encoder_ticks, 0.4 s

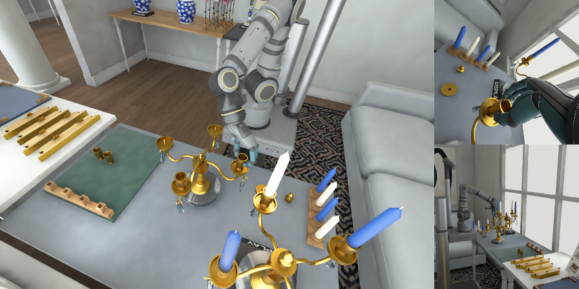R joints 54 -7 38 127 49 56 -103, 393 24 227, 4 -4 -100, 51 86 -1, 27, tips 12 19 104, 20 59 105, 5 59 105. Torso joints 526. Base. Camera 791 60 656, -69 -20 -70, -34 94 7
2659,1965,2486,3493,2603,2687,876,27,12,19,104,20,59,105,5,59,105,526,0,0,2048

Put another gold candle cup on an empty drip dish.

2665,1939,2473,3457,2591,2732,920,39,12,14,104,20,65,105,5,66,105,526,0,0,2048
